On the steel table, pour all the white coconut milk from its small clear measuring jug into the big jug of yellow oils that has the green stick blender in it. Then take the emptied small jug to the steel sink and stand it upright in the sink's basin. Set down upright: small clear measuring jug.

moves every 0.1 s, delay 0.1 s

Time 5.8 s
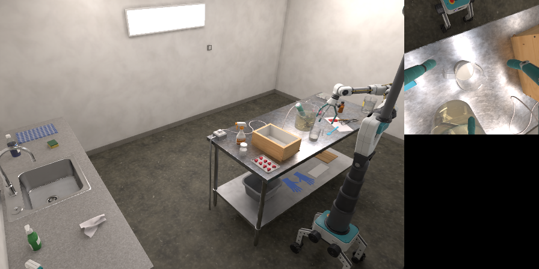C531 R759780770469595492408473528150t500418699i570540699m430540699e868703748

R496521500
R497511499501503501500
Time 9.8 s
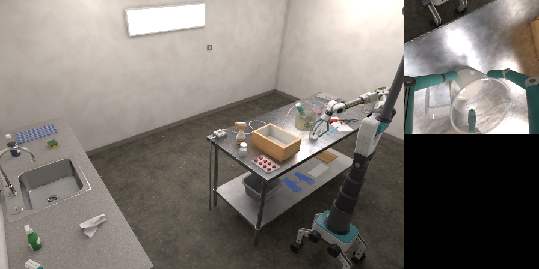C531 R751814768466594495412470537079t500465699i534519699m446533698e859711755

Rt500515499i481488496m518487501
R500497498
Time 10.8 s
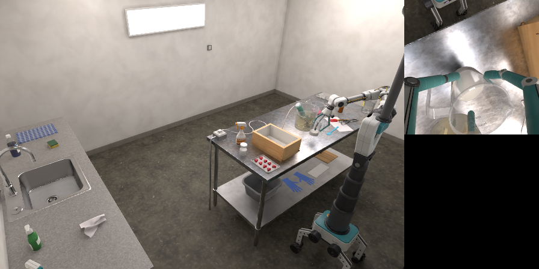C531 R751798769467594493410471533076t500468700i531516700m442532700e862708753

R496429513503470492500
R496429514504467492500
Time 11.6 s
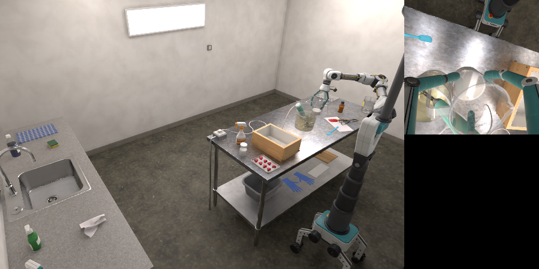C531 R750749780492599489410488458076t500468700i531516700m442532700e841685757

R491463531510468496500
R491470535511469497500
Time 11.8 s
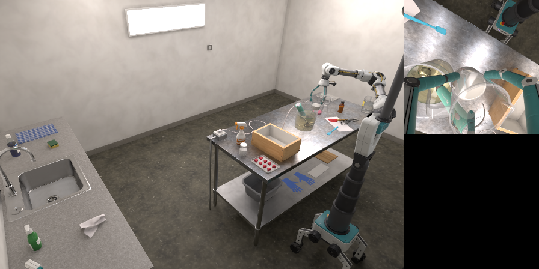C531 R748740786497600493421494439076t500468700i531516700m442532700e835681758

R491480539511469498500
R491488543512470499500
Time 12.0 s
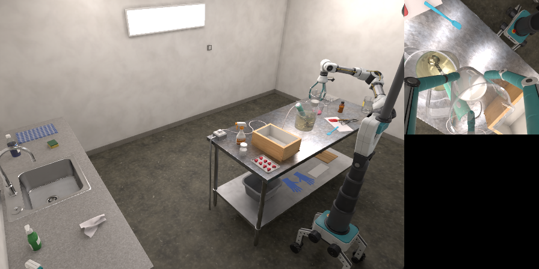C531 R747735793500600499434499425076t500468700i531516700m442532700e830679758

R490498546512470500500e488506504
R489505550513471502500e493509504
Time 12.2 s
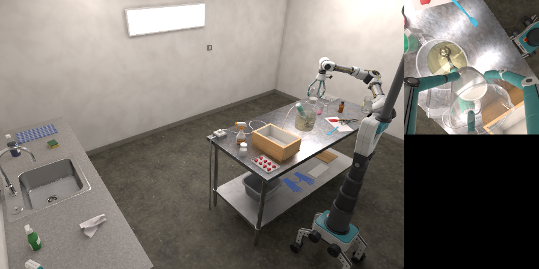C531 R745732801500600506450505414076t500468700i531516700m442532700e827679758

R489513552513471503500e495514506
R489519555513472504500e496519507
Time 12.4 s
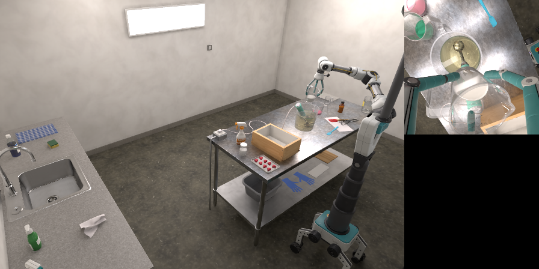C531 R743733811498599513467511406076t500468700i531516700m442533700e824680759

R489523556513472505500e498522507
R489525556512472506500e498524507
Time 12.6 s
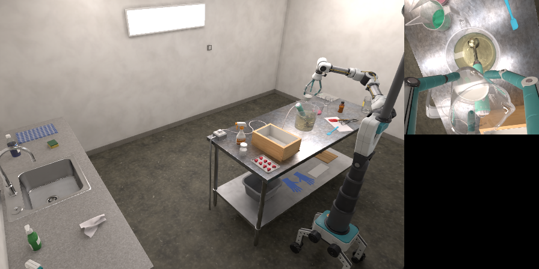C531 R740736821493598519484518403076t500468700i531516700m442533700e823683760

R490524553511473507500e498524506
R490522549510475508500e495523506
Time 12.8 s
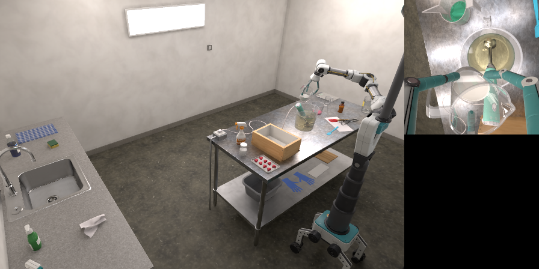C531 R738741832486596524500524403076t500468700i531516700m442533700e822687762

R491519540509479508500e493519506
R493515531507483506500e492517504
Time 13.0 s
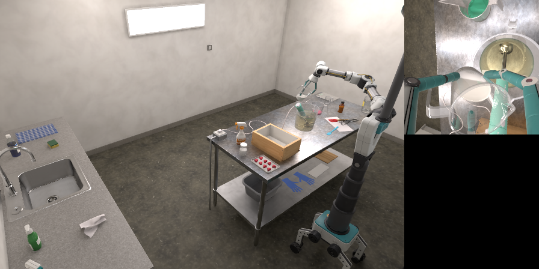C531 R735746842477594526515530406076t500468700i531516700m442533700e821690763

R495510521505488505500
R497505512503493504500
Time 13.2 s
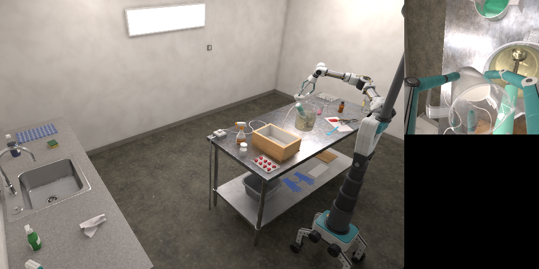C531 R734749849471592527525534409076t500468700i531516700m442533700e820693763

R498501505502497502500
R499499500502499501500
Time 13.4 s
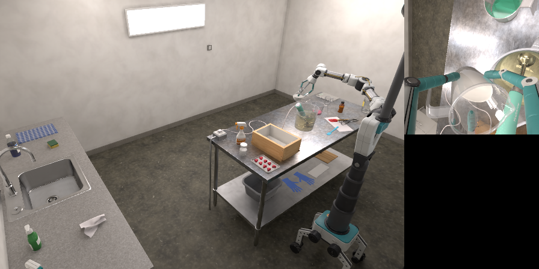C531 R733750852467590527529537412076t500468700i531516700m442533700e819695764

hold
hold
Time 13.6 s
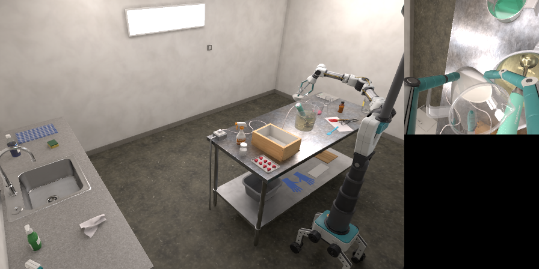C531 R732751853466590527530538412076t500468700i531516700m442533700e818695764

hold
hold
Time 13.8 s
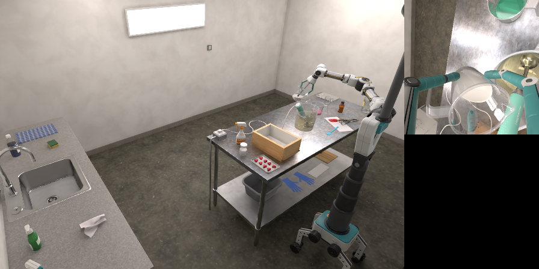C531 R732751853466590528529538412076t500468700i531516700m442533700e819695764

hold
R500497497
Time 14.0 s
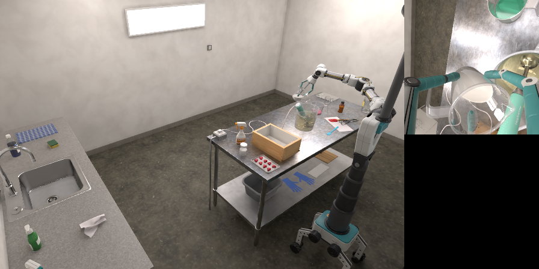C531 R732751853466590528529538412076t500468700i531516700m442533700e819695764

R500497496
hold
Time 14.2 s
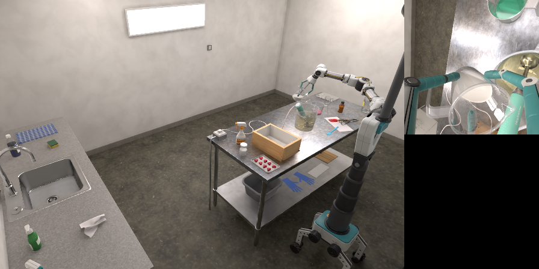C531 R732751853466590528529538412076t500468700i531516700m442533700e819695764

hold
hold
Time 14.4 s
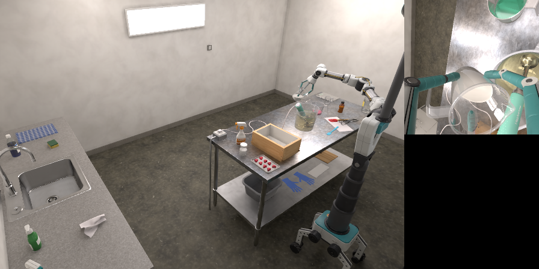C531 R732751853466590528529538412076t500468700i531516700m442533700e819695764

R501498498500500502500
R501499498502500503500
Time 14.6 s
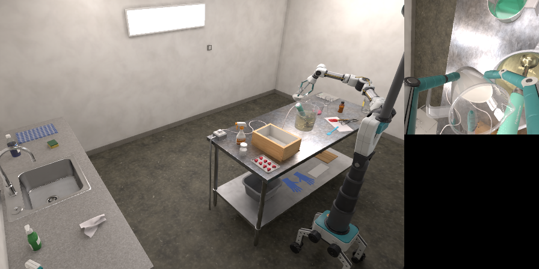C531 R732751853466590528529538412076t500468700i531516700m442533700e819695764

R503501498504500506500
R504502498507500508500
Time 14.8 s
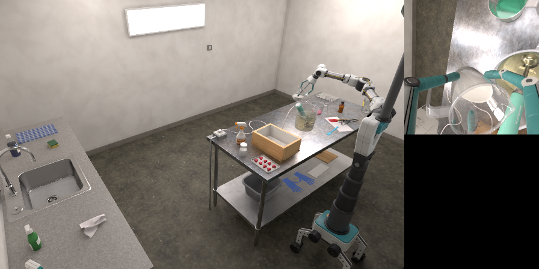C531 R732751853465589528529539413076t500468700i531516700m442533700e821696764

R505503498509500512500
R505505497511500514500
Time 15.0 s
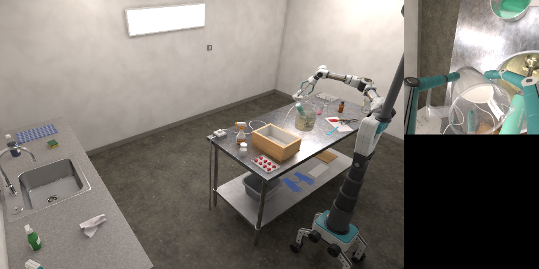C531 R733751853461586532527544414076t500468700i531516700m442533700e826697764

R506506496512499515500
R506506495512499515500
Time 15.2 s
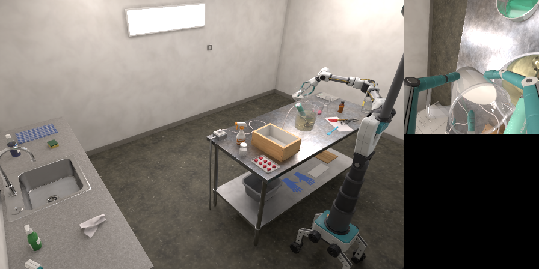C531 R733752854454581537523551417076t500468700i531516700m442533700e834701763

R506503495510499514500
R505501495509500512500
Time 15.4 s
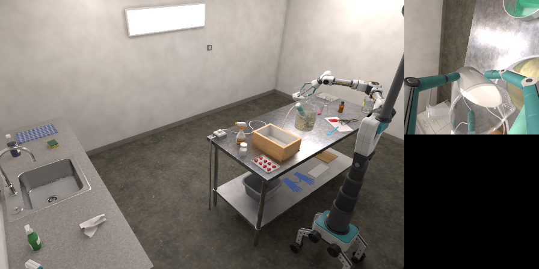C531 R734753854447573543518560422076t500468700i531516700m442533700e842704761

R504500495507500510500
R503500494507500509500
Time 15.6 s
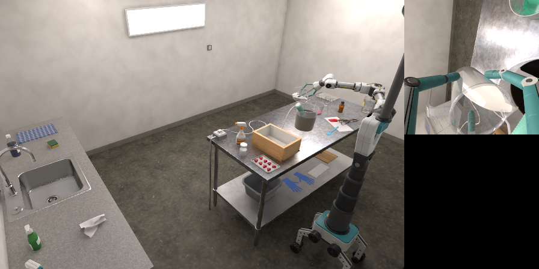C531 R735753854441566547513565425076t500468700i531516700m442533700e848707759

R503498495507500509500
R503499494506500509500
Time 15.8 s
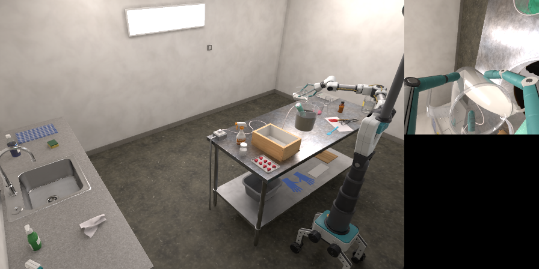C531 R735753853438560550509569428076t500468700i531516700m442533700e851709758

R503498494506500508500
R504499494506500508500
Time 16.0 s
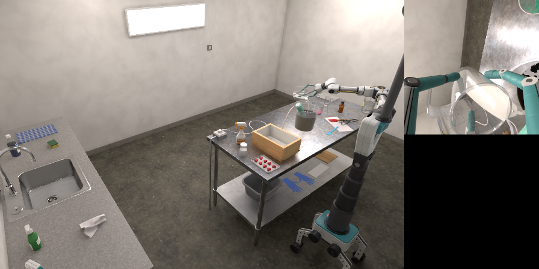C531 R735753853435555552505572431076t500468700i531516700m442533700e854711757

R504499494507499508500
R504499495507499508500
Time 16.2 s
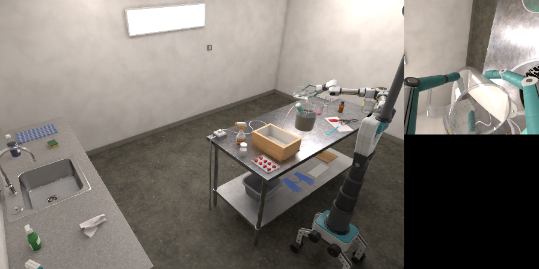C531 R736752853432550554502575434076t500468700i531516700m442533700e857713755

R503499495507500509500
R503500494506500509500
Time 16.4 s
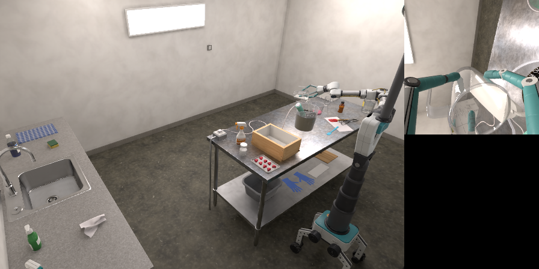C531 R737752852430544556498578437076t500468700i531516700m442533700e860716754

R503500493506500509500
R504500493507499508500
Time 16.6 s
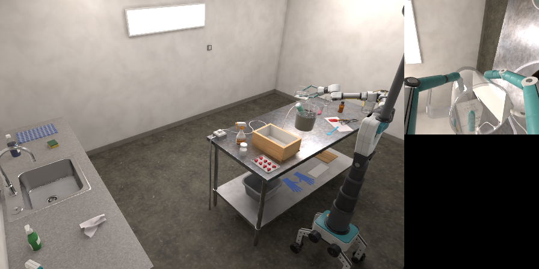C531 R737752852428538558494580440076t500468700i531516700m442533700e862719753

R504500494507499508500
R503500494506499508500
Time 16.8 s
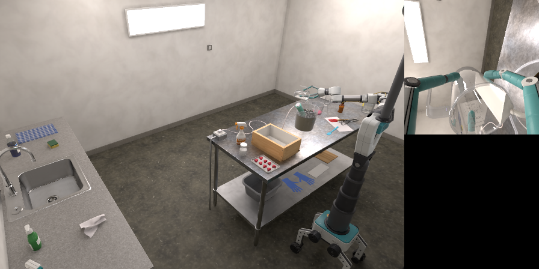C531 R738752851426532559490582443076t500468700i531516700m442533700e863723752

R503499494506500507500
R503498494506500507500
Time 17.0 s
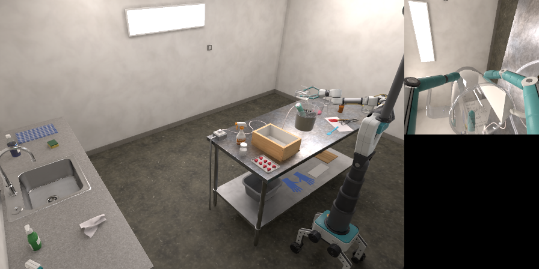C531 R738752850424526560486583446076t500468700i531516700m442533700e865728750

R504498495506500508500
R504498495506500509500
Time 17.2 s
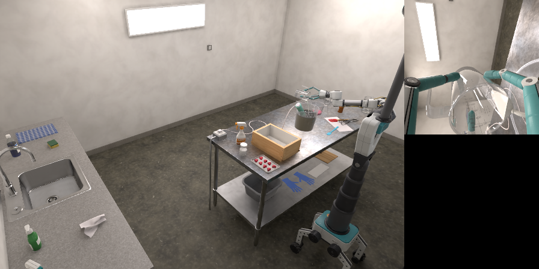C531 R739751849423521561483585449076t500468700i531516700m442533700e865733748

R505499496507500509500
R507499497507500508500
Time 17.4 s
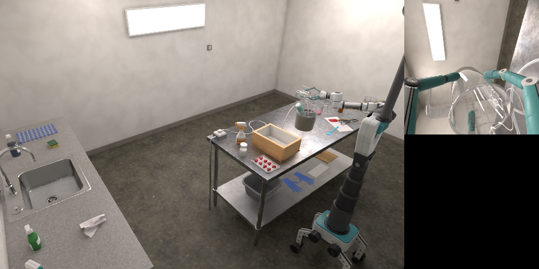C531 R739751848422515561479585452076t500468700i531516700m442533700e865741746

R506499497506500507500
R504498497
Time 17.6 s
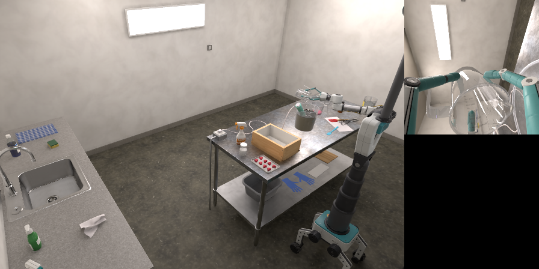C531 R740751848422508561474586456076t500468700i531516700m442533700e864750743

R501498498502501502500
R500497498
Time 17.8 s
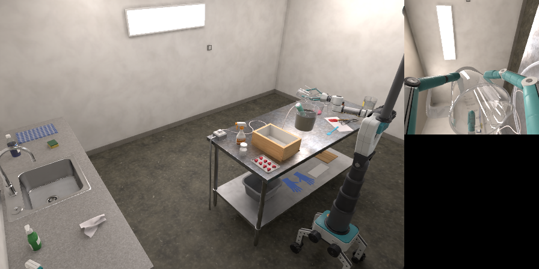C531 R741751848421504562472586458076t500468700i531516700m442533700e863756740

hold
hold
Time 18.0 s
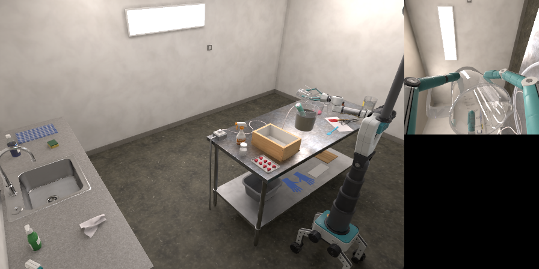C531 R741750848422504562471586459076t500468700i531516700m442533700e863757740

hold
hold
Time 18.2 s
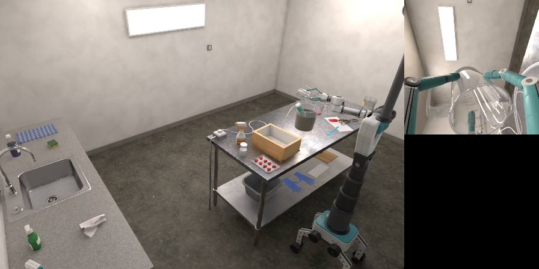C531 R741750848422503562471586459076t500468700i531516700m442533700e863757740

hold
R499498499
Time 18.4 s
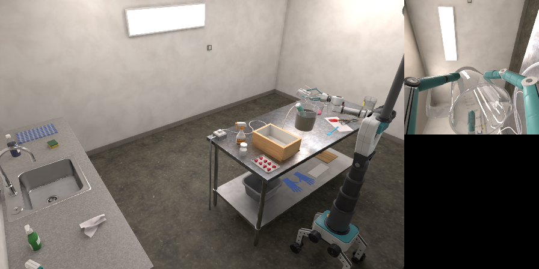C531 R741750848422503562471586459076t500468700i531516700m442533700e863757740

hold
hold
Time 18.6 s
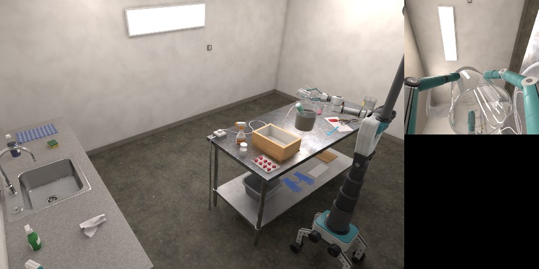C531 R741750848422503562471586459076t500468700i531516700m442533700e863757740

hold
R497494496500498499500
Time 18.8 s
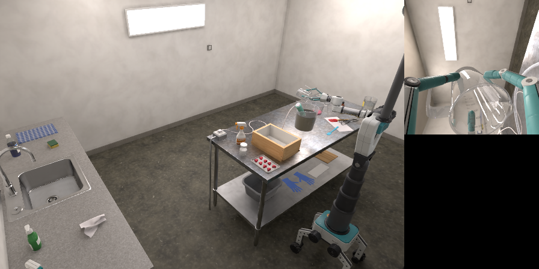C531 R741750848422503562471586459076t500468700i531516700m442533700e863757740

R495490494499495498500
R491482491497491496500
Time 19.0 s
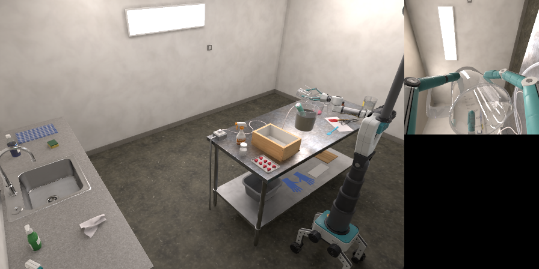C531 R741750848421504562471586458076t500468700i531516700m442533700e863756740

R488478489496488494500
R488473488496487493500e506442519
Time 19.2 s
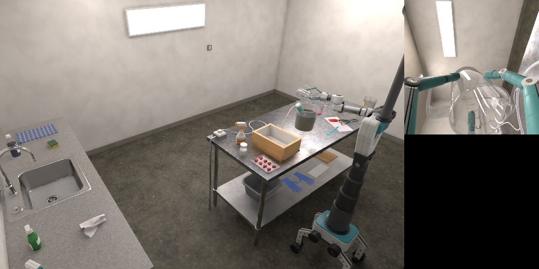C531 R739748846419506558475586456076t500468700i531516700m442533700e864750743

R489474487496487492500e501449516
R490475486496486492500e496461513
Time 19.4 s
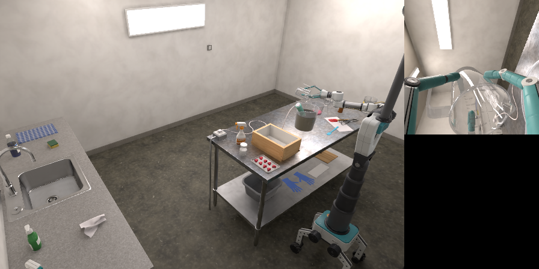C531 R736744844415511551482586452076t500468700i531516700m442533700e865739747

R489476486496486492500e490472513
R485473483496484490500e483478515
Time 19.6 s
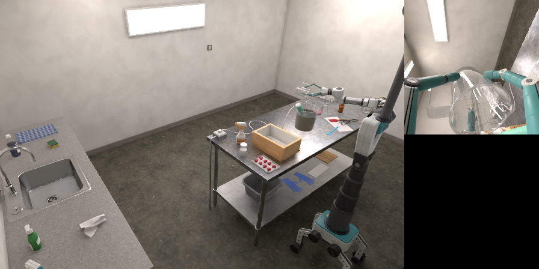C531 R734740841411516543490586449076t500468700i531516700m442533700e865731749

R480466478496479487500e473479519
R475460472496475484500
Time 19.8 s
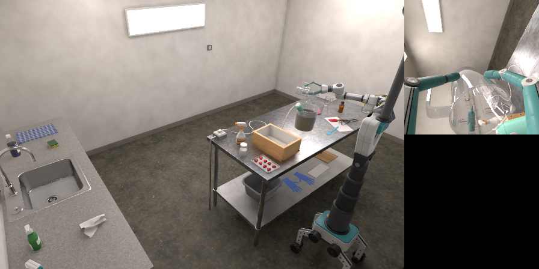C531 R732736838409521535500585447076t500468700i531516700m442533700e863727751

R473460465497471481500
R472462459498467478500
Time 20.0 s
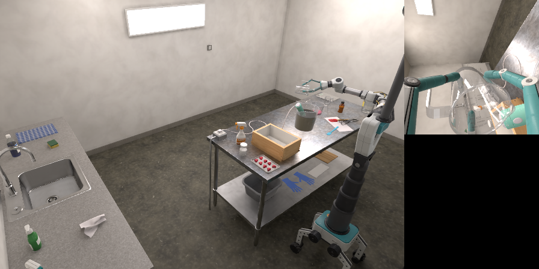C531 R727730833407530520515583446076t500468700i531516700m442533700e857723755

R474467453501465477500
R476473449503465477500
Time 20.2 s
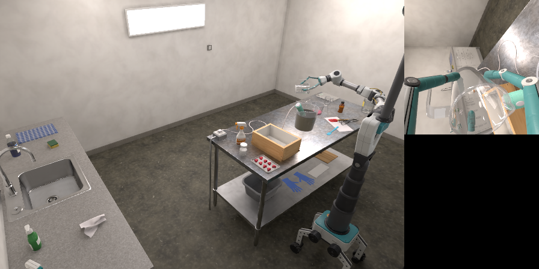C531 R722724825409542502536579450076t500468700i531516700m442533700e846718760

R481481446505465478500
R485487445507465478500
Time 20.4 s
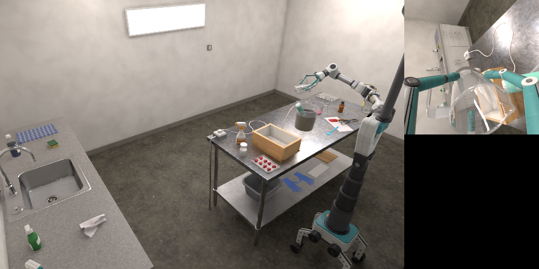C531 R718720816418555483557573462076t500468700i531516700m442533700e833711764

R490494445510465479500
R494500444512465481500
